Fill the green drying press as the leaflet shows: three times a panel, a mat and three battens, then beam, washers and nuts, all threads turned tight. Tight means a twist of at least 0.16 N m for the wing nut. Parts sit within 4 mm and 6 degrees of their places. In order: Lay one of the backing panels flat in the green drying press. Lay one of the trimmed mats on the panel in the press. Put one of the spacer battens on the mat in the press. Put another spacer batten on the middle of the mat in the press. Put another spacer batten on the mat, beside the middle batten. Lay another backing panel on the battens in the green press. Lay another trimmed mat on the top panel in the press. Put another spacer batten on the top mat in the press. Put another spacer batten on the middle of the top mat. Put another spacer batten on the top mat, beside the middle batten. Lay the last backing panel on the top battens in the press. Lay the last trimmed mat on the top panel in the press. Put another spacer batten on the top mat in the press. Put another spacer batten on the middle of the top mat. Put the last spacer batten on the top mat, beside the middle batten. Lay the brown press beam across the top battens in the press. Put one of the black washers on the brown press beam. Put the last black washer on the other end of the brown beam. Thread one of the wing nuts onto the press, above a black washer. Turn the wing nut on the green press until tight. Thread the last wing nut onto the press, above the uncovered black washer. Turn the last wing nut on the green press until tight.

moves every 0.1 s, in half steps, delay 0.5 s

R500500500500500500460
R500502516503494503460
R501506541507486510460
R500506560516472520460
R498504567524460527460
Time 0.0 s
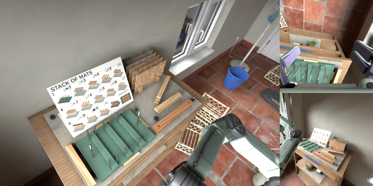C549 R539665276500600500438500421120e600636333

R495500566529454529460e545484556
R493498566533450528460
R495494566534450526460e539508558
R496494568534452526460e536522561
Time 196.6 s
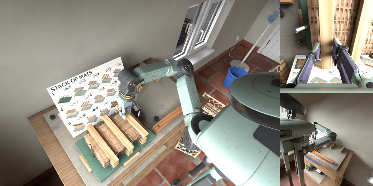C549 R503685377500600500425500433029e574647427

R500500500
hold
R500500500500500500513
hold
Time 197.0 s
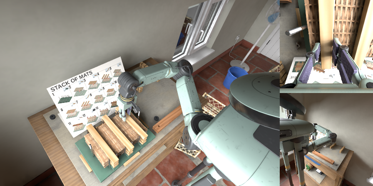C549 R503689377500600500425500433029e574649428

hold
hold
R500496500
R500472500
R499444498500502500524
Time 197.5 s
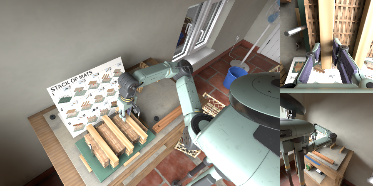C549 R503689377500600500425500433034e574649428

R498416486503510503500
R496398472505520509500e500428471
R498394455504532515500
R499398444504544522500
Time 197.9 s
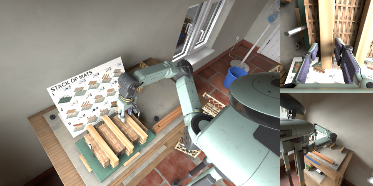C549 R503688377500600500425500433042e574648428

R503402435501550525500e498440463
R507402429499554527500e483458469
R516406431493552527500e490462472
R527404434487550528500e497468476
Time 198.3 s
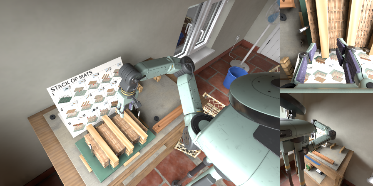C549 R502669372495600502419497442059e574634422

R544406448477540529500e518484491
R557410466468528528500e541502507
R573414488458512528500e555534533
R583422508451494526500e563566553
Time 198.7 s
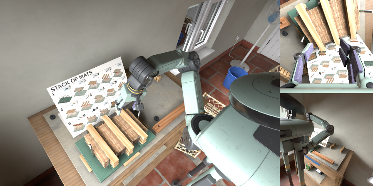C549 R503647358478597508405480476066e573622414

R591432529449480525500e554594562
R592444539451472524500
R593452545453466525500
R593458549455462525500
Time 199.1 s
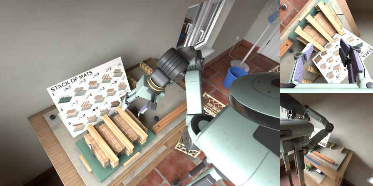C549 R514627348459591498409459507066e580622415

R596464554455458525500
R597470556459456524500
R601476557461456523500
R605480558463454525500
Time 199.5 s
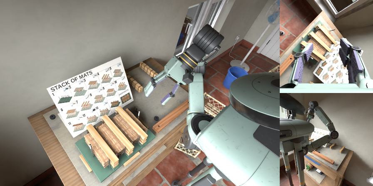C549 R536611355445571455418444511066e589644427

R608488561466452526500
R605496558472450525500
R609502555477448523500
R612510552484446523500
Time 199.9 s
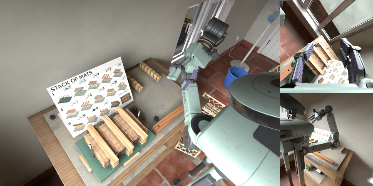C549 R554605365452545425426433507066e586667433

R613522548492446523500
R614532545499444525500
R615540539507442525500e441498489
R609548534515442525500
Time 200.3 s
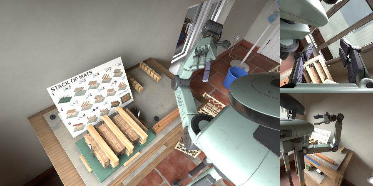C549 R578602377477518404438422501066e579682432

R606556529522444525500
R605562527526446526500
R604568525530448527500
R596572523532452526500
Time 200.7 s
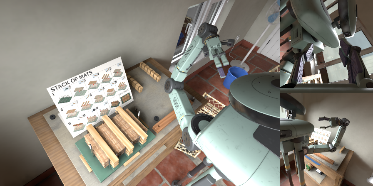C549 R603607387512512402456412483066e569685431

R594580524537454529500e480460495
R589582523541460528500
R587586523543468528500
R584590525543476529500
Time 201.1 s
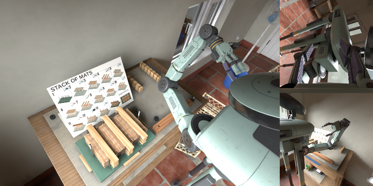C549 R626620393544533417484411457066e561679429

R573590525542488532500
R570592526543498534500e554448508
R563588526538504533500e552444502
R550578523531508529500e540440495
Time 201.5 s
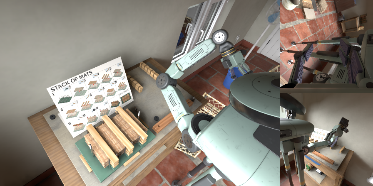C549 R646637398555563446518427434066e559669428

R534562519525510522500e532456495
R520540513516508514500
R510522506
R504506501502500501500
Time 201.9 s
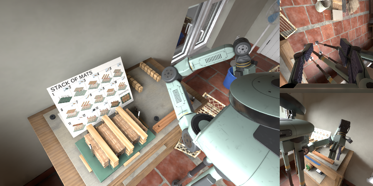C549 R662656404539588472536457417066e569658429

hold
hold
B500500501
B501505508
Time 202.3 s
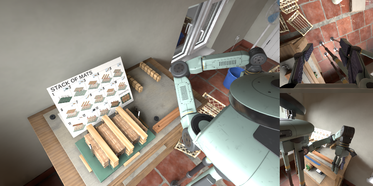C549 R669668408524596484535476410066e575651429

B503513521
B505523535
B506530545
B507534551
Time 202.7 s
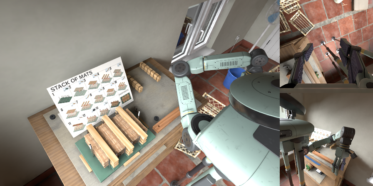C549 R669669408524596485536477410066e575651429

B507534552
B507533550
B505526540
B503518527
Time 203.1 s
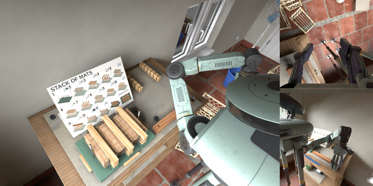C549 R655669407525596486542477413066e555651419

B502508513
B503505509
B506511519
B511521536
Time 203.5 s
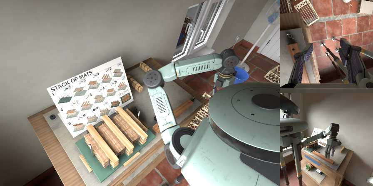C549 R623668402527596491556476421066e527651400

B515529549
B517534555
B517534555
B515530550
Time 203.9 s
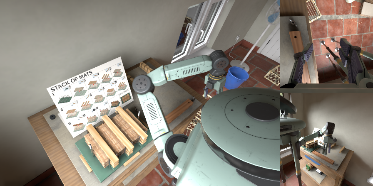C549 R617669401527596492559476423066e518651393

B512523538
B507514523
hold
hold
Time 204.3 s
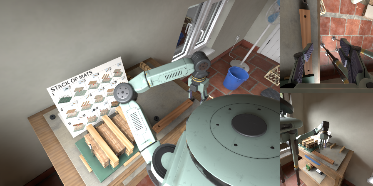C549 R588669393528596496570476432066e489651370

hold
hold
hold
hold
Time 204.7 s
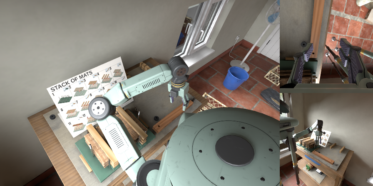C549 R568668386529596499576476440066e476651357

hold
hold
R504512501503494503500
R511530503509490510500
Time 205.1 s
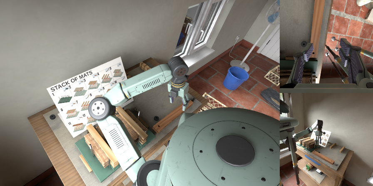C549 R569668386528596499576477439066e477651358

R519556509519490522500
R525576514523494529500
R518592520513506532500
R506596523501520527500e540518532
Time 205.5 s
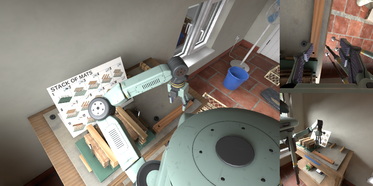C549 R570669386528596500577478440066e477651358

R496584524490528517500
R489574520482528511500
R489554513485520506500
R494536508492512502500
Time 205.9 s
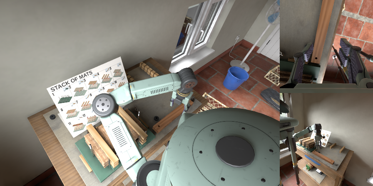C549 R574685389508599512581501441066e484646360

R497518503
hold
hold
hold
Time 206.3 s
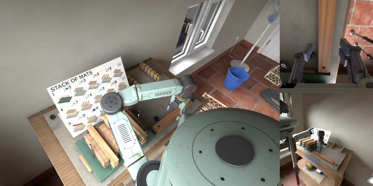C549 R572701393500600501568501427066e487654366

hold
R500518500
R500538500498500499500
R500542500
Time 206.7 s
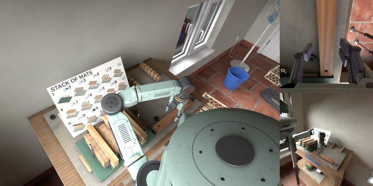C549 R572703394500600501567501425066e487656366

R500536500500500500460
R500520500500500500460
R500506500500500500460
R500500500500500500460
R500500500502500499460
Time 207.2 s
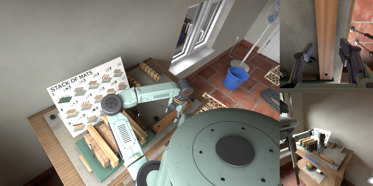C549 R572710394500600499567499425066e487659366

R500500500500500500460
R500500500500500500490
R500500500500500500490
R500500500500500500490
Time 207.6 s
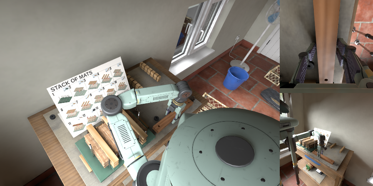C549 R572712394500600500567500425044e486660366

hold
R500496500
R500472500
R498444499
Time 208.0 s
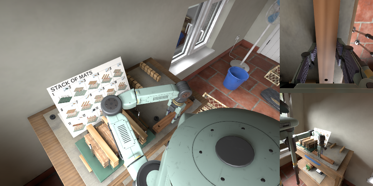C549 R572712394500600500567500425044e486660366

R488426493499500502500
R475416486497500503500e492464486
R461404478497500503500e481460476
R450402470499500502500e472460468
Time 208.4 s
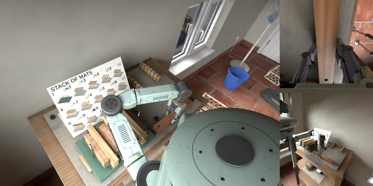C549 R572710394500600499567500425044e487659366

R438404463502498501500
R426414458506496498500e439448430
R417432455511494495500e420454408
R409446449514492492500
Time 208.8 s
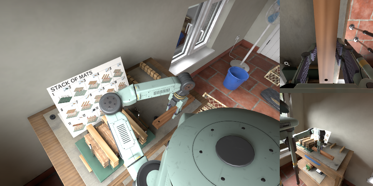C549 R567692391498600498566500425043e485651363

R402458444516492491500
R398468445512492492500e416506378
R395476444509494495500e427500363
R395480442e439504361
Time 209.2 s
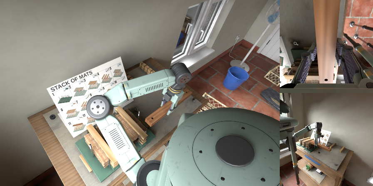C549 R552674382500600503568502427043e472641349

R393486445498500501500e456502365
R391488445494502502500e470498361
R392492447490504503500e486492369
R394498446487506506500e498490380
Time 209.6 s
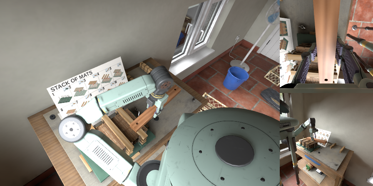C549 R530667370505599513572506431043e454642322

R399506449487508506500e507490392
R413514458487508506500e512488409
R441522473491504505500e516486437
R467526484495502504500e508496462
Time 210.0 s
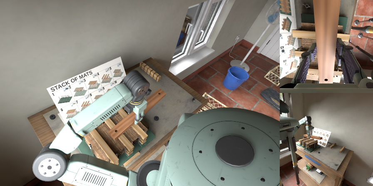C549 R507664358504599510571504430043e447642294

R488516493e503502487
R496504499
R501500502500500500500
hold
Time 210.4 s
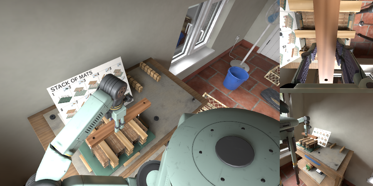C549 R489667349501600501567500426043e449640274

R500500500
R499508498500500500500
R499516498
R500520500
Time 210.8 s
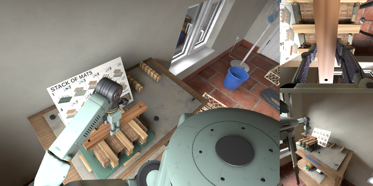C549 R487669348500600500567500426043e449641273

R500518500500500500500
R500510500
hold
hold
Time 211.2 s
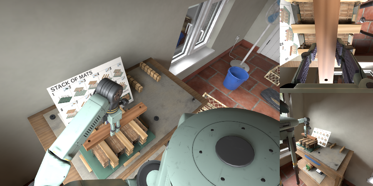C549 R487672348500600499567500425043e449641272

R502524499
R502546499
R500546500
R500532500
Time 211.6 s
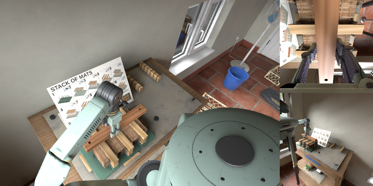C549 R487674348500600499567500425043e449643272

R500514500
R500504500
hold
hold
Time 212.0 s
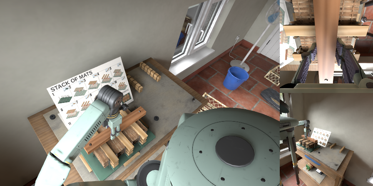C549 R487682348499600499567500426043e448646272

R500500500498500501514
R500496500
R500472500
R498448501500498500500
R488444501500488500500
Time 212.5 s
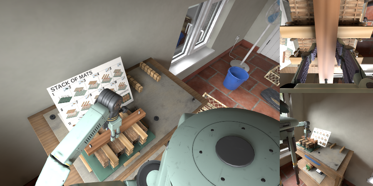C549 R487684348500600500567500425043e447647271

R476454503499474498484
R455474504498456499500
R439492504498444499500
R429502505497438497500
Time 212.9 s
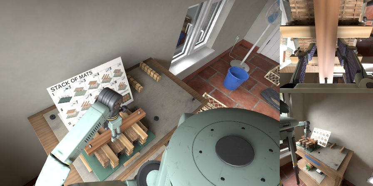C549 R487680348500600499567499426058e448644272

R422506503497434497500
R413510499496434499500
R410510496496436499500
R404510498498436499500
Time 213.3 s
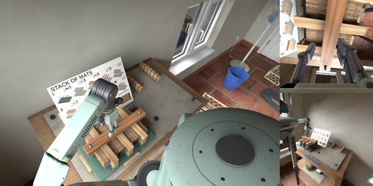C549 R478672349501600498586498449044e451639268

R396512498498434499500
R396514498498436499500
R394516500498436499500
R398520507497436497500
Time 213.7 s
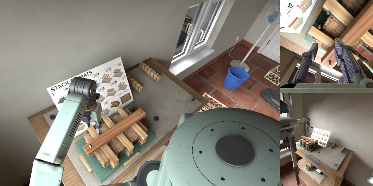C549 R463673349505600496599495489042e454636264

R404524514497436497500
R408532521496434499500
R418534527496436499500
R429538536497436497500
